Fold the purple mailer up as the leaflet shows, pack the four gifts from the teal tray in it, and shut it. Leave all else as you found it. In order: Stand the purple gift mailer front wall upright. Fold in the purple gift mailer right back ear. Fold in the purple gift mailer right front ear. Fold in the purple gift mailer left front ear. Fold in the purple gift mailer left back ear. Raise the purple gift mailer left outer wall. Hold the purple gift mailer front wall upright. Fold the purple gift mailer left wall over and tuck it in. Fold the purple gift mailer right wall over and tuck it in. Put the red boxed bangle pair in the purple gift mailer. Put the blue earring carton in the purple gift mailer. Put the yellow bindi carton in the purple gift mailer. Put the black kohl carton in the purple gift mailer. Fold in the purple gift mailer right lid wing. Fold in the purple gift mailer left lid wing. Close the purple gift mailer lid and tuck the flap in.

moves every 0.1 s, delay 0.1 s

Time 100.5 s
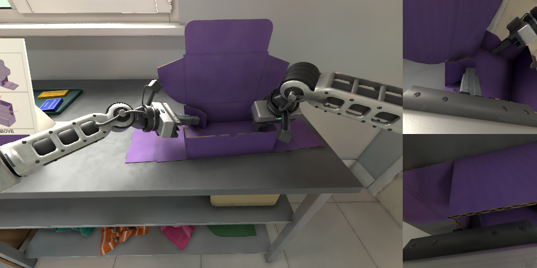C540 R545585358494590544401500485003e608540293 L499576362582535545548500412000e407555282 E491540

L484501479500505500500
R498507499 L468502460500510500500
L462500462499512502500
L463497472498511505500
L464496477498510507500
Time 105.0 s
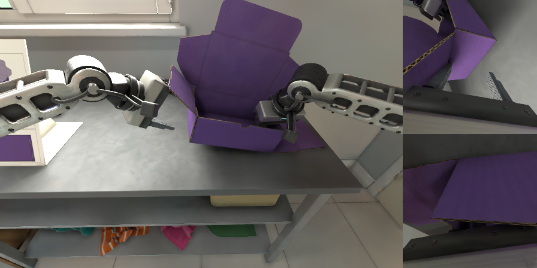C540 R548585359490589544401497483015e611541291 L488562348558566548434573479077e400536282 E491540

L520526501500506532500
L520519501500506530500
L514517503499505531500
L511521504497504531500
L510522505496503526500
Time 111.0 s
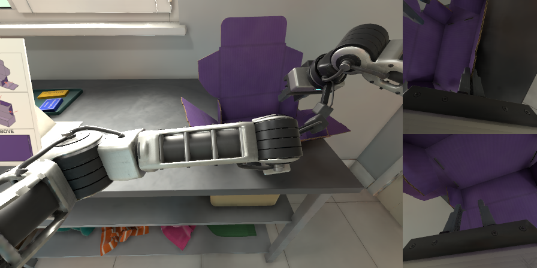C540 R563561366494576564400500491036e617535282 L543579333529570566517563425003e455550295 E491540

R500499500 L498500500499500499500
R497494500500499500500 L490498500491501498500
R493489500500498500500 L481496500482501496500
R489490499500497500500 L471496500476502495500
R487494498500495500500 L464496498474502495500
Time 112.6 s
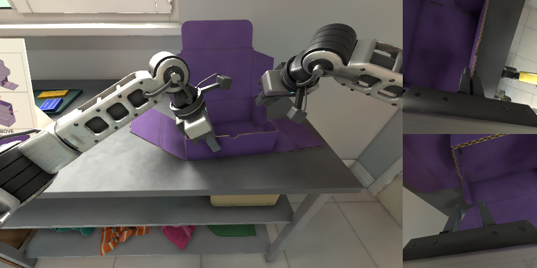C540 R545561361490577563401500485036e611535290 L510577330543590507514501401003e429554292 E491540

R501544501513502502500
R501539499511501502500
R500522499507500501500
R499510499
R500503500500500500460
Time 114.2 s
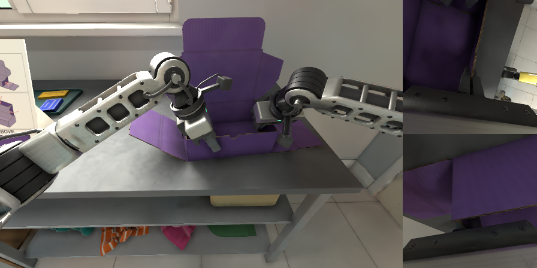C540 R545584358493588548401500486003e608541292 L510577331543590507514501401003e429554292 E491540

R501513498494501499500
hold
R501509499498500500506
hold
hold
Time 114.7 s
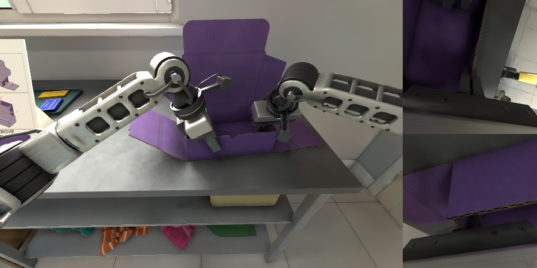C540 R545585358494590542401500487003e607541293 L510577331543590507514500401003e429554292 E491540

hold
hold
R501508499499501500490 L500501499500500500521
hold
hold
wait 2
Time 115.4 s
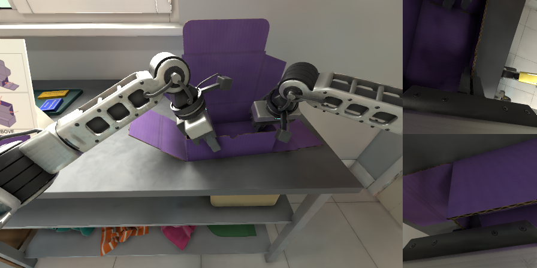C540 R545585358494590542401499487003e607541293 L510577331543590507514501401004e429554292 E491540

hold
hold
hold
L496492501
L489477499
L483466497507501500500
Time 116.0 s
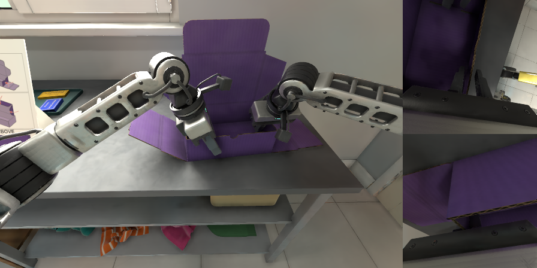C540 R545585358494590542401500487003e607541293 L509574330543590507514500401024e427552293 E491540

L480464495518503501500
L474465501528505503488
L465466513534506505500
L460474528537505508476
L461486542537504511500
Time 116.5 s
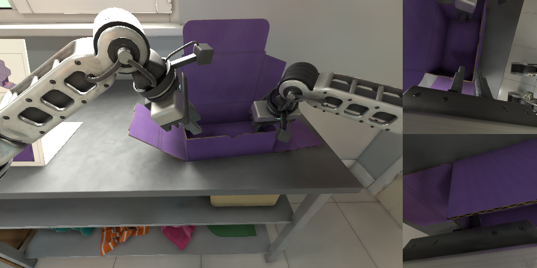C540 R545585358494590542401500487003e607541293 L494555333540580544506546411024e409545287 E491540

L466497547534503512500
L474503545529501511500
L482504538520500508500
L488502532509500504500
L491500528
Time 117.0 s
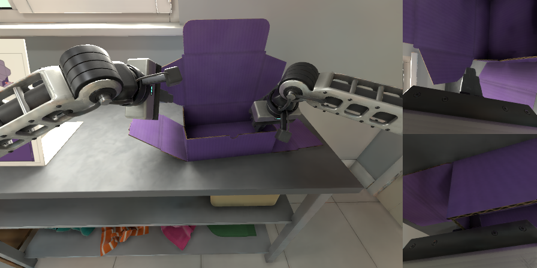C540 R546585358494590542401500487003e607541293 L479554355530555578491583445000e402548281 E491540

L493499527
L494501528
L495505530
L498506524
R500508499499499500500 L499504512
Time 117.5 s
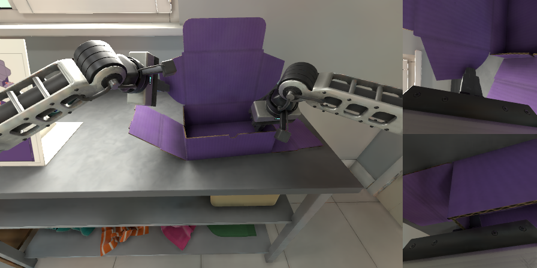C540 R545585358495591542401500488003e607541294 L475554370530554578490583446000e406547285 E491540

hold
hold
L494499494500503500510
L483497482500508501506
L472494472500514501500
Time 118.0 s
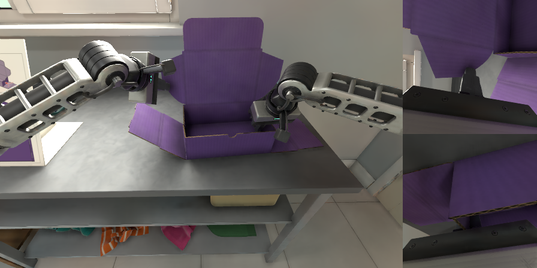C540 R545585358495591542401500488003e607541294 L473554369532554577488583446010e401547281 E491540

L465493467500518501500
L462497465501519501508
L461504466501519501500
L464515468502520500504
L471529470503520499500
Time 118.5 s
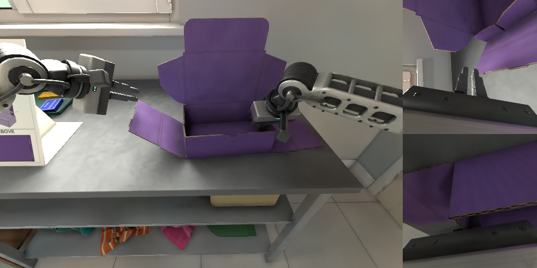C540 R545585358495591542401500488003e607541294 L453554352554554564470584455014e382546259 E491540

L485539473503519499504
L503544477503519499500
L519539482503518499500
L530525489504516499500
L528512495503511499500
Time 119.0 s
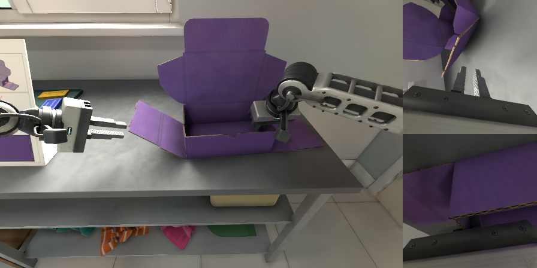C540 R545585358495591542401500488003e607541294 L453574339575549545460587473018e381556251 E491540

L514505498
L503502500500501500503
hold
hold
L500500500
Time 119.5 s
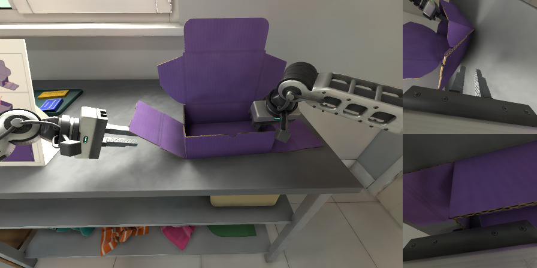C540 R545585358495591542401500488003e607541294 L459575338578547540458588477021e382558253 E491540

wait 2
L512488507500501502505
L524475513500502503533
L530473511500501503500
L532478507500500503525
L538482506501500503500
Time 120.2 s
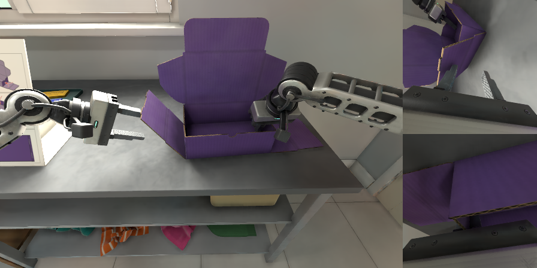C540 R545585358494591542401500488003e607541294 L469566342577550539455586478067e387554264 E491540

L542486507501501503500
L539494507501501507500
L532502508502500513500
L523509511502499518500
L516513512502498520497
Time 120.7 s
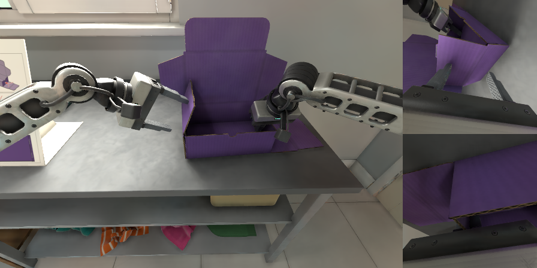C540 R545585358494591542401499488003e607541293 L488562346568561540441578481078e400548280 E491540

L511514510503500523500
L507513507504503525497
L505511506504504526500
L504512506503504526500
R501508499 L502517508501503529500
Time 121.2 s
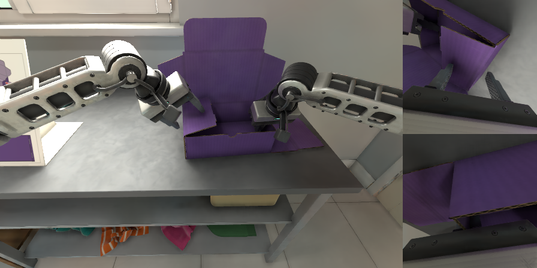C540 R545585358495590542401500488003e607541294 L493568350537582544412546488072e414536291 E491540

L499523510499501531494
L498524510498500527500
L496521509498500520492
L494513507499500512500
L491505504499500505477
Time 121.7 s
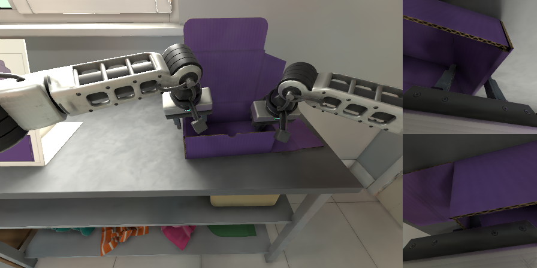C540 R545585358495590542401500488003e607541294 L492578355498591542401503489059e431530296 E491540

L489501501
L489500500500500501464
L494499500
hold
hold
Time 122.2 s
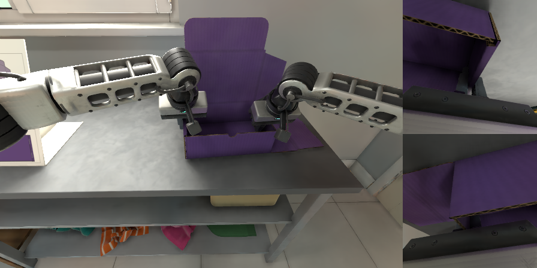C540 R545585358494591542401499488003e607541293 L488578355495591542401499489009e429530296 E491540

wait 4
L500504501500500499507
L500510501
L500517501
L500525500
L500530500
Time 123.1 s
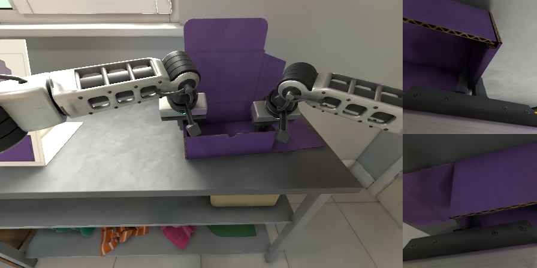C540 R545585358495591542401500488003e607541294 L488581355495590543401500489010e428532296 E491540

L500531499
L500527499
L500523500
L500513501
L500502502502500501490
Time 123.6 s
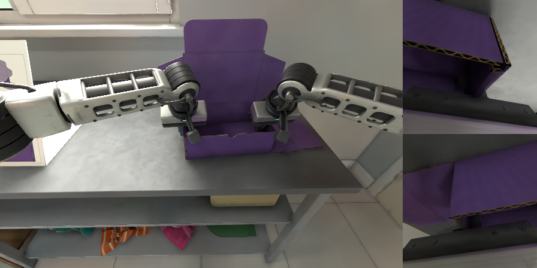C540 R545585359495591542401500488003e607541294 L488585355496592540401500489010e429534296 E491540

L500500502
hold
hold
hold
R501508500499499500523
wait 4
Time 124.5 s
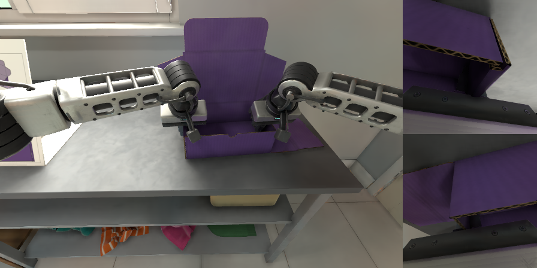C540 R546585358495591542401500488010e607541294 L488584355496592540401500489009e429533296 E491540

R501507499
R502503498 L499500501
R503485490
R503462483500502501495
R500444492500512509500
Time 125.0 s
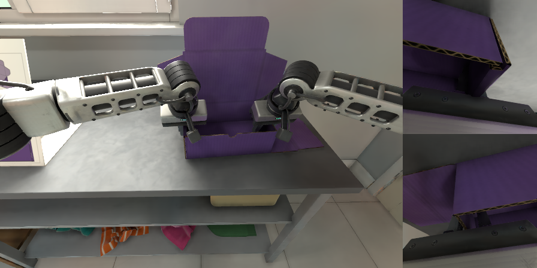C540 R546580355495591541401500488026e609538292 L488584355495591541401500489009e428533296 E491540

R500442503498522517491
R506458503494524521500 L497501500
R513477497492523522495 L493501499501501500500
R518487494491522522500 L491501499501502500500
R519490494490521522500 L492501499
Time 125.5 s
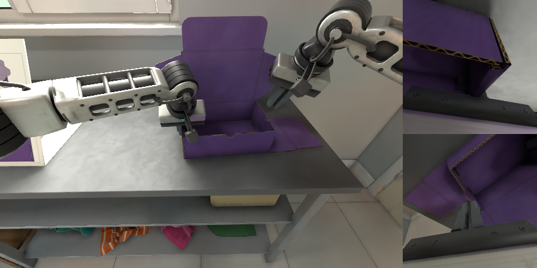C540 R550558354480590538409468527007e613534287 L486584354496591541401500490009e425533295 E491540

R519496493488520522500 L492501499500502501500
R520501492486518522493 L492501498
R521503492485518523500 L492501499501502500500
R521504492485518523500 L491501499
R521508491482515523500 L492501499501502500500
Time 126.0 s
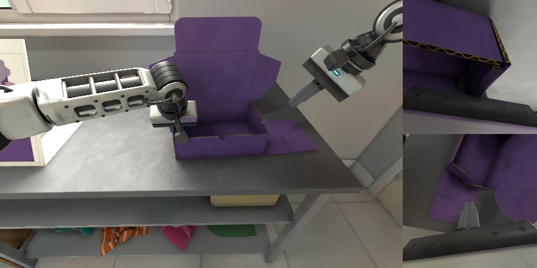C540 R561557349453584527446448567000e622534274 L482584353497591541400500493009e421533294 E491540

R521512491480513524500 L492501499
R521514492479512524500 L492501499
R520514491479512524500 L491501499501502501500
R516516490478510524500 L491501499
R512519490476507525500 L492501499501502500500
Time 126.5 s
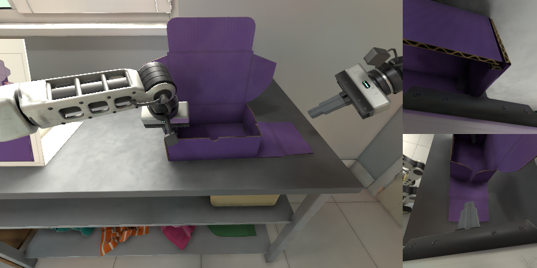C540 R572564345424564514487465593000e625535266 L477584353498591541400500495009e416533292 E491540

R510520491476506525500 L492501499
R510519492478506523500 L492501499
R506511495486503514500 L495501499501501501500
hold
hold
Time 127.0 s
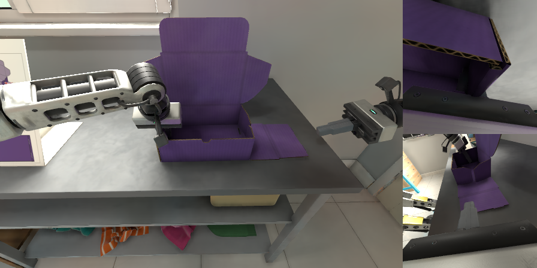C540 R577572341406535504503498600000e624540268 L474584352499591541400500497009e413533290 E491540

R500500500
hold
L500501501501501496500
L499501501501501489500
R497501500500500501500 L498501500501500484500
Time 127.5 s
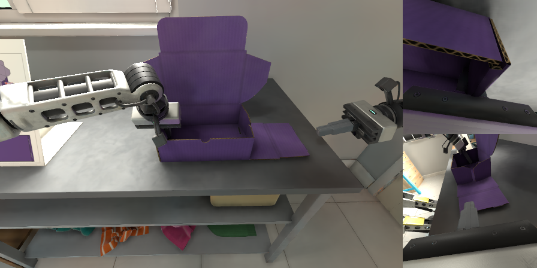C540 R577572341407536503503498600000e624540268 L474584352505591541400507498009e411534289 E491540

R493504499499498503500 L498501500502500483500
R479507498499497504500e497503507 L499501501502500487500
R459509498500498505500e498502504 L500501501501500493500
R444509498500500506500
R440510499499500506500
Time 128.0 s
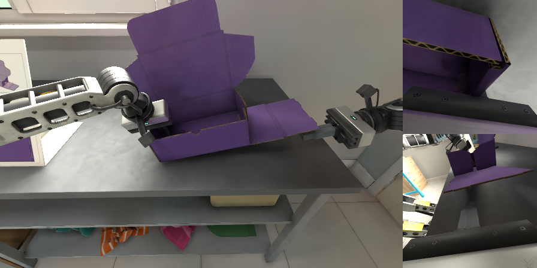C540 R561575340404528500500499600000e623542270 L473584352522588541403526497009e404538285 E491540

R451506499505501502500 L501501501502500504500
R471500500516502497500 L502501501501500511500
R485495501527501493510 L502501501501500516500
R488492503536498490509 L502501501501500517500
R487487508541496488539 L501502501500500514500
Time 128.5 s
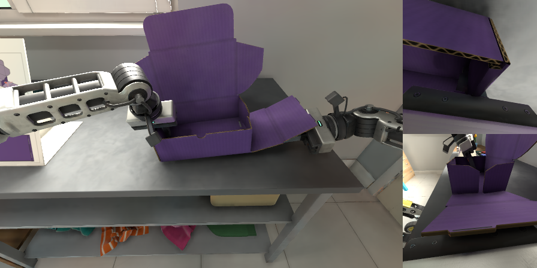C540 R544576340406532511498463593008e623542269 L474584352506591542400508498009e410534289 E491540

R483481513544493487500
R485480514540492486540 L500501500501500505500
R486484510531493486517
R487487507525494487519
R487489506522494487500 L500502500
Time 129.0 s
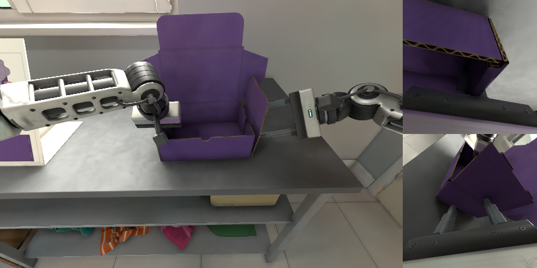C540 R536567346413544525472417548076e622541271 L474584352499591541400501497009e413533290 E491540

R488492505520494484500
R488497502517493479500e494493514
R488501500515492476500
R489502499515492474500
R490505500513493474500
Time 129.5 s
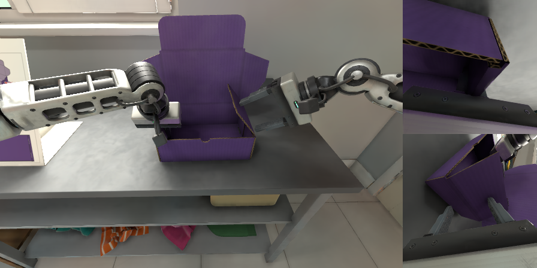C540 R530564347431565532435425514076e619538279 L473584352499591541400500498009e413533290 E491540

R492508502510494475500
R493511503507495475496
R494512503506496475500
R496515505506497473500
R499520508504499470500
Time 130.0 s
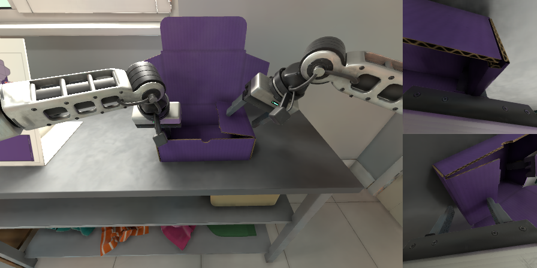C540 R527569349464585540407462497073e608536293 L473584352499591541400500498009e413533291 E491540

R501522510502501471493
R502522510501501476500
R504517508501501484492
R507509505500500491500
R510502503500500497478
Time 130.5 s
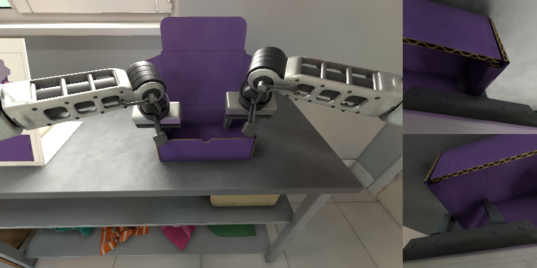C540 R528578353498591542400499496058e596535303 L474584352499591541400500497009e414533291 E491540

R511500502
R509499501500500500464
R505499501
hold
hold
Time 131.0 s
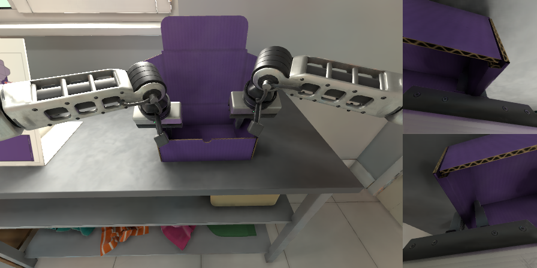C540 R531577354497591542400498496017e598535302 L474584352499591541400500497009e414533291 E491540

hold
hold
hold
hold
R500505500500500500497
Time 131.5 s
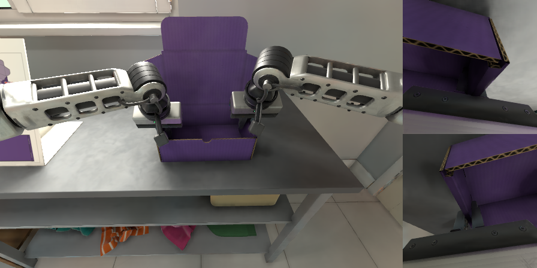C540 R531577354498591542400500497009e598535302 L474584352499591541400500497009e414533291 E491540

R500510500
R500519500
R500528499499500500506
R501534498
R500529499
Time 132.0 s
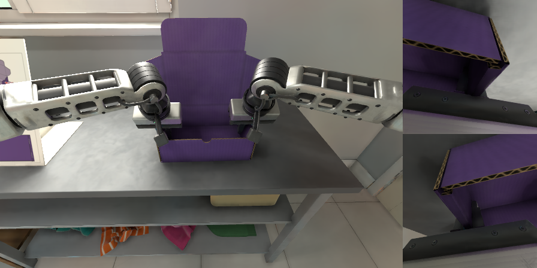C540 R531584354498590543400499496010e598538302 L474584352499592540400500497009e414533291 E491540

R501524499
R501521500
R501510501
R501501501502501499490
R501499501
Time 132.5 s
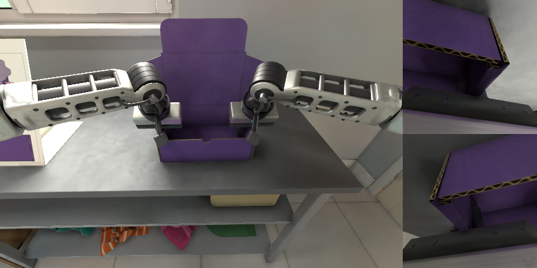C540 R531584354499592540400500497010e598538302 L474584352499591540400500497009e414533291 E491540

hold
hold
R500500501501500500500
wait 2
L500502501500500500517
hold
